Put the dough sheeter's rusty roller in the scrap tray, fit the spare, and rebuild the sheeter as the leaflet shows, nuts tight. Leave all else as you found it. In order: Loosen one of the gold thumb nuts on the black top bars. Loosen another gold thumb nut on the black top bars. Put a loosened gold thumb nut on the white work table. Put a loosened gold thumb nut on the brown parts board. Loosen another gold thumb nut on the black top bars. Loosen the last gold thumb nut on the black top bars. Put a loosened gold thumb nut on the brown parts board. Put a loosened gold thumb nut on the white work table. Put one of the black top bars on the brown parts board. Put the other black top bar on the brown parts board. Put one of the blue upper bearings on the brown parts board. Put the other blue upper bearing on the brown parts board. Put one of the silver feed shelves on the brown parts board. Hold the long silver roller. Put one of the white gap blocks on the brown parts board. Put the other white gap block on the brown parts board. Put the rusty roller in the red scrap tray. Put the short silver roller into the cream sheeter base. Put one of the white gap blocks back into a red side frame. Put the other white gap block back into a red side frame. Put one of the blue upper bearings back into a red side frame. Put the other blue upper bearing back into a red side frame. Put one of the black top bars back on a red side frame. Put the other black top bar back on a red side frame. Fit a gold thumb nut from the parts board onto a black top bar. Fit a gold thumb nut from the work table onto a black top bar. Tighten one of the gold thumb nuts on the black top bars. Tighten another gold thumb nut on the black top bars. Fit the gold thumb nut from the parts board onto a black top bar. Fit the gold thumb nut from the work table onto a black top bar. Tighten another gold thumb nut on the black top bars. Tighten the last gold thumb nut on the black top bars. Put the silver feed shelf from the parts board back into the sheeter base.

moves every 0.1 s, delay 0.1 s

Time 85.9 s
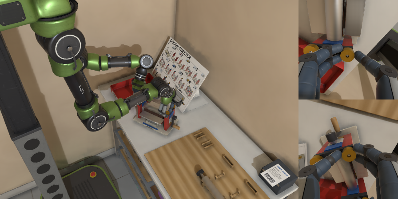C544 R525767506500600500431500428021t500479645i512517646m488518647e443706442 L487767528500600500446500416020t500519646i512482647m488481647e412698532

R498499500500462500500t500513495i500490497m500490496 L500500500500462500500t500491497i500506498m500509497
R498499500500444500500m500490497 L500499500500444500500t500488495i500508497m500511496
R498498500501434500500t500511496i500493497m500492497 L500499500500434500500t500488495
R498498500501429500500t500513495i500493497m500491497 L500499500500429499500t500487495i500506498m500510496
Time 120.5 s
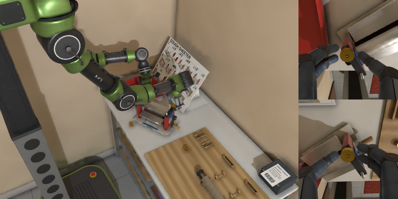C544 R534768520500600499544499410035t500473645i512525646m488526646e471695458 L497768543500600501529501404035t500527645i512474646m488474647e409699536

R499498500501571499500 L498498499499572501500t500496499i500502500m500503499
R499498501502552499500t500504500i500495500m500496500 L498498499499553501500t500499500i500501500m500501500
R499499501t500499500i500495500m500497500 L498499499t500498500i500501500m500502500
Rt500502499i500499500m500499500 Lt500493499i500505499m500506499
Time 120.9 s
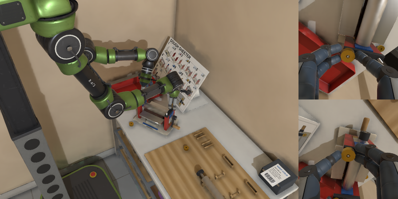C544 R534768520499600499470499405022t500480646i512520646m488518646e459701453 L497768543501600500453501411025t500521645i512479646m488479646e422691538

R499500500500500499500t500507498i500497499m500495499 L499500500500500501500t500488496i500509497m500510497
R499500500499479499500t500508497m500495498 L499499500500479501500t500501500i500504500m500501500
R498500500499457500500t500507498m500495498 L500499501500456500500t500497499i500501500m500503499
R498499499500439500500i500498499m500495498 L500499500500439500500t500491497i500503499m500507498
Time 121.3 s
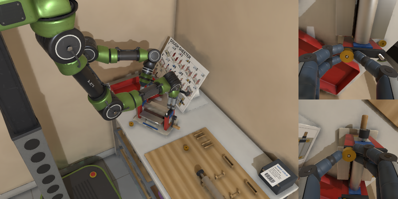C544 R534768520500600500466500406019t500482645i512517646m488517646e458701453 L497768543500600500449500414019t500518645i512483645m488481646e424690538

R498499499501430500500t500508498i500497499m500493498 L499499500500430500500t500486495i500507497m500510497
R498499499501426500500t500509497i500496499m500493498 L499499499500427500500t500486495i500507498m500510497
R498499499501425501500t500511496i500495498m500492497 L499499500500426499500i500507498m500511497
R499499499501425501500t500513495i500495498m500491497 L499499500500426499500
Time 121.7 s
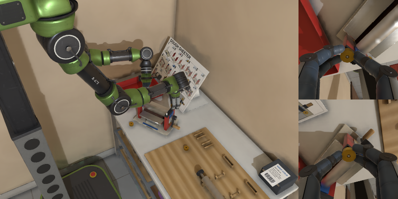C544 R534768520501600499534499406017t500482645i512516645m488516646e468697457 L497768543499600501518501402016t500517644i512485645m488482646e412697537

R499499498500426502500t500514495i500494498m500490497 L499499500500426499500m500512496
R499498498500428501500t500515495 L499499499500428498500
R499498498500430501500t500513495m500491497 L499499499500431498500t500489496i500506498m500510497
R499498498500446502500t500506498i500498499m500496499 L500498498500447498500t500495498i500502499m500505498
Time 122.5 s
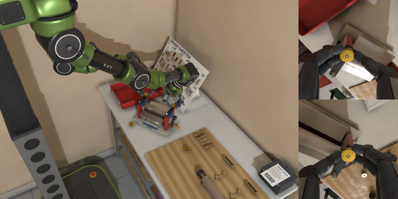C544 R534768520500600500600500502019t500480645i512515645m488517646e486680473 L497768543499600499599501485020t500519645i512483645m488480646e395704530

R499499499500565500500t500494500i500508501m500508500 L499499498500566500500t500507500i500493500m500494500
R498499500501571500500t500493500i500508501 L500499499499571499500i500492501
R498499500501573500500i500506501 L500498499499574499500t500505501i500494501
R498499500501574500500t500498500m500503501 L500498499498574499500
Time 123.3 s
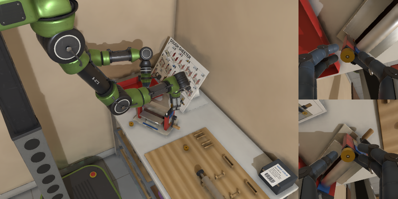C544 R534768520500600498513498401035t500473645i512524646m488525647e465698456 L497768543501600501496501400033t500526646i512475646m488475647e415696538

R499499501502540499500t500506498i500496499m500495499 L498499499499540502500t500495500i500505500m500505500
Rt500510496i500493498m500492497 Lt500496500i500504500m500504500
Rt500515495i500488497m500487496 L499499500500507501500t500502501i500504501m500504501
L499499500t500499500i500501500m500501500
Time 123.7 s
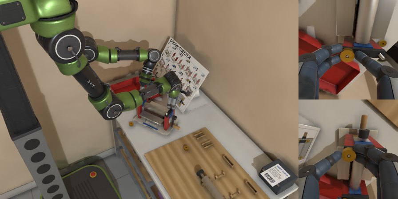C544 R534768520499600500460500408020t500481644i512517646m488518646e458701453 L496768543500600500445500416022t500520645i512481646m488481646e424690538

Rt500512496 Lt500494498i500503499m500504499
Rm500488496 Li500503498m500504498
Ri500492497 Lt500494498
R498499500500496499500 L499499500500496500500t500493498i500504499m500506498
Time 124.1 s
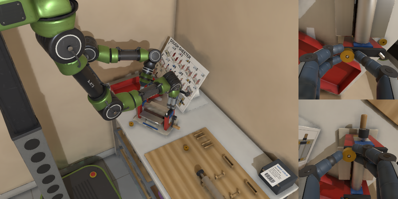C544 R534768520500600500459500409017t500482644i512515645m488517646e458701453 L497768543500600500443500418019t500519645i512484646m488482646e425690538

R498499500500477500500 L499499500500477500500t500492497i500504499m500507498
R498499500500455500500 L499499500500455499500t500490497i500505499m500508498
R498499500500437500500 L499499500500437499500
R498499500500429500500 L499499500500429499500i500505499
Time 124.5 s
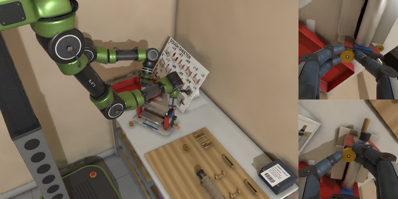C544 R534768520500600499486499401017t500482644i512515645m488516646e460700453 L497768543500600501469501405017t500518645i512485645m488483646e422692538

R497499500501426500500 L499499500500426500500t500488496i500506498m500509497
R497499499501425501500 L499499500499425500500t500487495i500507497m500510496
R498499498501425501500 L499499500499425499500t500486495i500508497m500511496
R498499498500425501500 L499499500500425499500
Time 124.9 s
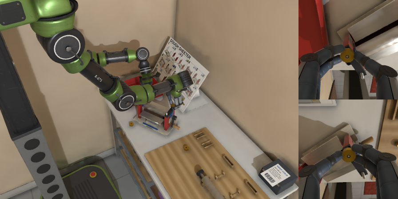C544 R534768521501600500562499422017t500482644i512514645m488516646e471695459 L497768543499600501547501412016t500518645i512485645m488483646e408699536

R498499498500427501500 L499499499500427498500t500487495
R498499497499431501500t500511496i500495498m500492497 L499499499500430498500t500489496i500506498m500509497
R498498497499448502500t500505498i500498499m500497499 L499498499500448498500t500495498i500503499m500504499
R498498497499471501500t500499500i500501500m500501500 L499498498500472498500t500501500i500499500m500499500
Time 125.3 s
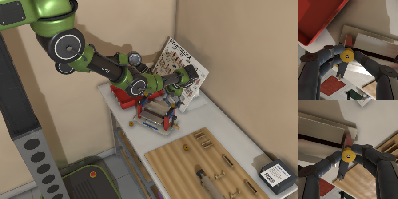C544 R534768521501600501599499489017t500481644i512514645m488516646e483684469 L497768544498600500596502472016t500518645i512485645m488483646e397703532

R499499497499504501500t500498500i500502500m500502500 L499499498500505499500t500502500i500498500m500498500
R499499498499534500500t500497500i500503500m500503500 L499499497501533499500t500503500i500497500m500497500
R499499498500555500500t500496500i500504500m500504500 L499499497501554500500t500504500i500496500m500496500
R499499499500566500500t500493500i500508500m500507500 L500499498500566499500t500507500i500491500m500493500
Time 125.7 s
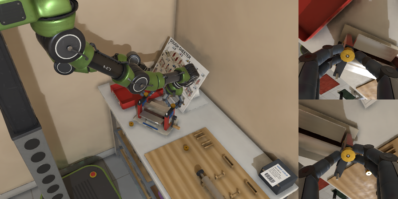C544 R534768520500600500599500484023t500478644i512517645m488519646e485682471 L497768543499600500594501467022t500521645i512483646m488480646e395704531

R498499500501571500500t500496501i500508501 L500499499499572499500i500491500
R499499500501573500500t500497501m500505501 L501498500499574499500i500494501
R498499500501574500500 L500498500499575500500
R498498500501574500500m500500501 L499498499499574500500t500500501m500500501
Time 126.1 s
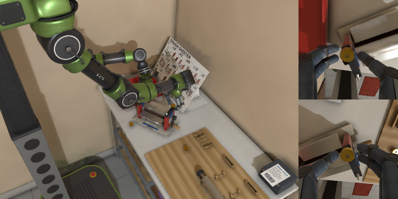C544 R534768520500600499559499419035t500473645i512525646m488525646e475692461 L497768543500600502544501410035t500527645i512474646m488474646e404701535

R498498500501574500500t500509500i500492501m500495500 L498498499499574501500t500492500i500508500m500509500
R499498500501574499500t500511500i500491501m500494500 L498498499499574501500t500499500i500501500m500501500
R499498501502560499500t500505500i500495500m500494500 L498498499499560501500t500493498i500506499m500506498
Rt500499500i500495500m500494500 Lt500496500i500505500m500505500
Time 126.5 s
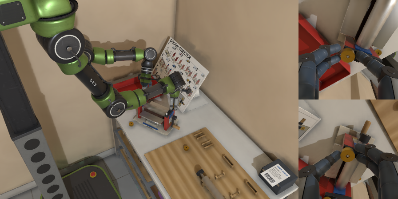C544 R534768520499600498481498402024t500479646i512519647m488522647e462700454 L497768543501600501464501407028t500523645i512477646m488478647e418694538

Rt500503499i500498499m500499499 Li500504500m500504500
R499500500500504499500t500507498i500495499m500497499 L499499500500504501500t500498501i500504501m500503501
R499499500500486499500t500513496i500492497m500494497 L499499500500486501500i500501500m500501500
R498499500499463500500i500492497 L499500500500463500500t500494497i500505498m500506498
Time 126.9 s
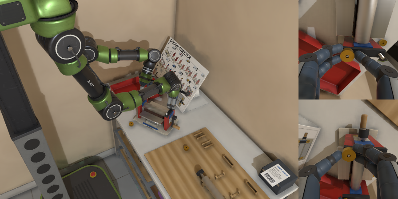C544 R534768520500600500461500408019t500481645i512516647m488518646e458701453 L497768543500600500445500416021t500520645i512482647m488481647e424690538

R498499499500443500500m500494498 L499500500500443500500t500488495i500508496m500510496
R498499499500432500500t500511496i500492497m500494498 L499499499500432500500t500487495i500509497m500511496
R498499499501427500500t500513495i500491497m500493498 L499498499500428500500t500487495m500511496
R498499499501426501500t500514494m500492497 L499498499500426499500
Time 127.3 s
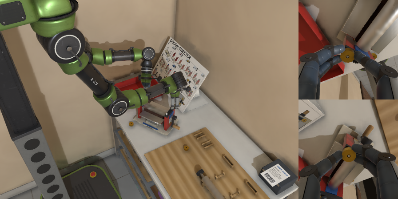C544 R534768520500600499518499402017t500482645i512515646m488517645e464699455 L497768543499600501501501400016t500518644i512486645m488482646e416695538

R498498498501425501500i500491497 L499499499500426499500m500511496
R498498498501425501500 L499499499500426498500
R499498498500426501500 L499499499500427498500
R499498498500429502500 L499498499500429498500
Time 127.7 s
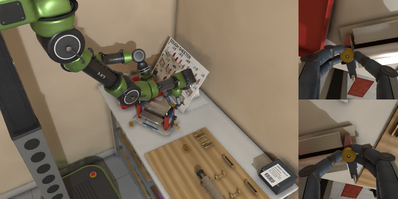C544 R534768520502600500584499446016t500482645i512514646m488516645e476691463 L497768543498600501574502433016t500517644i512486645m488483646e403701534

R499498498499440502500t500508497i500495498m500496499 L500498499500441498500t500493498i500504499m500506499
R499498498499461502500t500501500i500499500m500499500 L500498499500462498500t500499500i500501500m500501500
R499498498499490501500t500499500i500502500m500502500 L500499498500491498500t500501500i500499500m500498500
R499498498500522500500t500498500i500503500m500503500 L500499498500522499500t500503500i500497500m500497500
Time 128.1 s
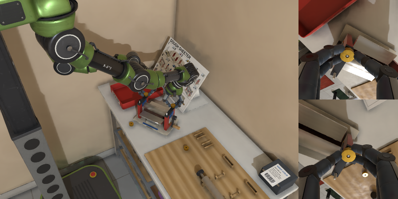C544 R534768520500600500600500503018t500481645i512514646m488516645e486680473 L497768544499600500599501485018t500518645i512485646m488482647e395704530

R499499498500547500500t500497500i500504500m500504500 L499499498500547499500t500504500i500496500m500496500
R499499498500562500500t500494500i500510500m500507500 L499499498500562500500t500507500i500492500m500494500
R499499499500570500500t500493500i500510501m500506501 L500499498500570499500t500507500i500491500
R498499500501573500500t500494500m500505501 L501498499499573499500t500504501i500493501m500496500
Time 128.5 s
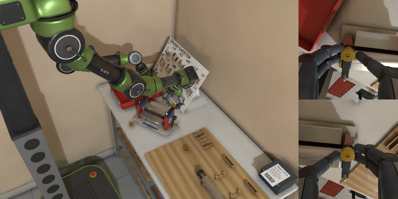C544 R534768520501600499590499456029t500475645i512521646m488522645e482686467 L496768543499600501581502441029t500524645i512479646m488477646e398703532

R498499500501574500500t500498500m500503501 L500498499499574499500t500502501
R498498500502574500500i500501500 L499498500498575500500
R498498500501574500500t500505500i500494500m500496500 L498498500499575500500t500495500i500506500m500506500
R498498500501574500500t500511500i500490500m500492500 L498498500499575501500t500497500i500501500m500501500
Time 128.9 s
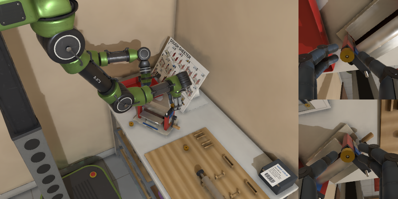C544 R534768520500600499529499404037t500472645i512526647m488525646e469696458 L497768543500600501512501401036t500527646i512474647m488474646e410698537

R499499501502567499500t500502500i500498500m500498500 L498498499499567501500t500495499i500504499m500504499
R499499501502546499500t500500501i500499500m500499500 L499498499499546501500t500496500i500505500m500504500
Rt500501500i500499500m500499500 Lt500495500
R499499500501507499500t500508498i500493498m500494499 L498499499500508501500i500504500m500504500
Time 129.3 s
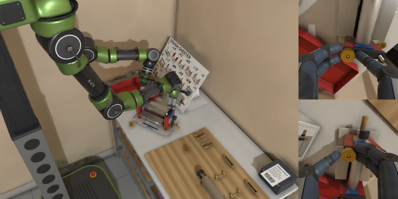C544 R534768520499600500463500407028t500476646i512521647m488521646e459701453 L497768543501600500448500415025t500521645i512479646m488479646e423691538

R498499500500494499500t500502500i500499500m500499500 L499499500500494501500t500496500i500504500m500504500
R498499500499472499500t500501500i500499500m500499500 L499499500500472500500t500496498i500503499m500503499
R498499500499451500500t500506498i500496499m500496499 L499499500500450500500t500491496i500507498m500507498
R498499500500435500500t500512495i500491497m500492497 L499499500500435500500t500486494i500509496m500510496
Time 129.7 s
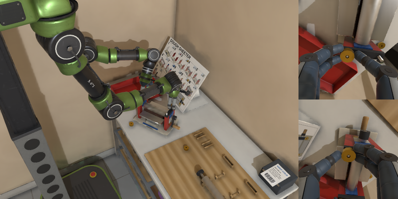C544 R534768520500600499475500403022t500479645i512518646m488519646e459701453 L497768543500600500458500409019t500519645i512483646m488482646e423691538

R498499500501429501500t500515494i500490496m500490496 L499499500500429500500i500508497
R498498500501426501500m500492497 L499499500500427500500t500487495i500508497m500511496
R498497499501426501500i500493498m500492498 L499498499500426499500i500507498
R498497499501426501500 L498498499500425499500
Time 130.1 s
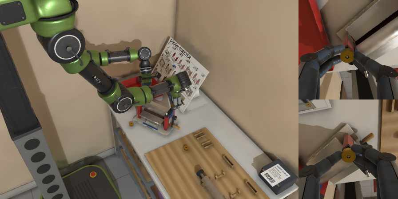C544 R534768520501600499549499413017t500481644i512514645m488516645e469696458 L497768543499600501533501406016t500518644i512485645m488482646e411698537

R498497498500427501500 L498498499500426498500
R498498498500428501500m500492497 L499498499500428498500
R498497497500434502500t500510497i500495499m500494498 L499498498500434498500t500490497i500505498m500508497
R498497497499453502500t500504499i500499499m500498499 L499498498500453498500t500497499i500502499m500503499
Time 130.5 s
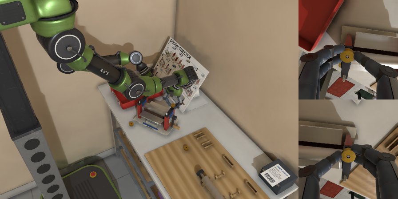C544 R534768520501600500597499475016t500481644i512513645m488515645e481686467 L497768544498600501591502459016t500518644i512485646m488482646e398703532

R498497498499477501500t500499500i500501500m500501500 L500498497500478498500t500501500i500499500m500499500
R499498498499511500500t500498500i500502500m500502500 L499499497500511498500t500502500i500498500m500498500
R499498498500538500500t500497500i500503500m500503500 L499499497500538499500t500503500i500497500m500497500
R499499498500558500500t500496500i500504500m500504500 L499499498500558500500t500504500i500496500m500496500
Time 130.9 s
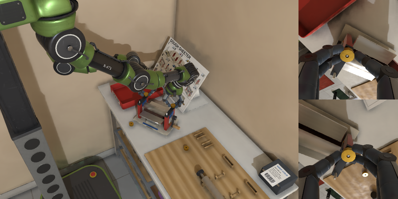C544 R534768520500600500600500495021t500479645i512515645m488518646e485681472 L497768543499600500598501478021t500520645i512483646m488480646e395704530

R499499499500567500500t500493500i500510500m500507500 L500499498500568499500t500507500i500491500m500494500
R499499500500572500500t500493500i500509501m500507501 L501499499499572499500
R498499500501573501500t500497501 L500498500499574499500t500504501
R498499500501574500500 L500498500499574500500i500498501
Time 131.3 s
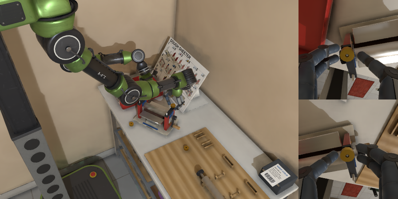C544 R534768520501600499571499430036t500472645i512524646m488524646e477690463 L497768543499600501558501419034t500527645i512475646m488475646e402701534

R498498500501574500500i500499500m500498500 L499498499499574500500t500499501i500501501m500502501
R498498500501574499500t500510500i500490500m500491500 L498498499499574500500t500490500i500510500m500510500
R499498500502573499500t500503499i500498500m500498500 L498498499499573501500t500497499i500502499m500502500
R499498501502556499500t500502500i500499500m500499500 L498498499499556501500t500498500i500502500m500501500
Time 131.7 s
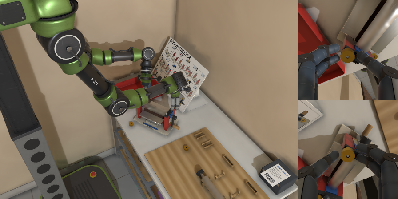C544 R534768520499600498497498400028t500476646i512521646m488521647e464699455 L497768543501600501480502402027t500523646i512478647m488479647e416695538

Rt500501500i500496500m500495500 L498498499499533502500t500495500i500504500m500505500
R499499502501514499500t500507499i500495499m500495499 Lt500496500i500504500m500505500
Rt500512496i500491497m500491497 L499499500500505501500t500495500i500505500m500505500
R499499500t500505500i500497500m500500501 Lt500498499i500501499m500502499
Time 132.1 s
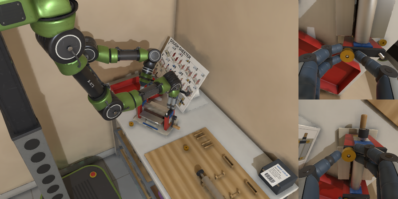C544 R534768520499600500459500409021t500480645i512518646m488518646e458701453 L496768543500600500444500417021t500519645i512481646m488481647e424690538

Rt500502499i500499500m500496499 Lt500494498i500503499m500505498
Rt500507498i500495499m500491498 Li500503499
Rt500509496i500493497m500489496 Lt500494498i500503499m500506498
R499499500500498500500t500508497i500494498m500491497 L499499500500498500500t500493498i500503499
R498499500500482500500t500509497m500491497 L499499500500481499500t500491497i500505499m500508498
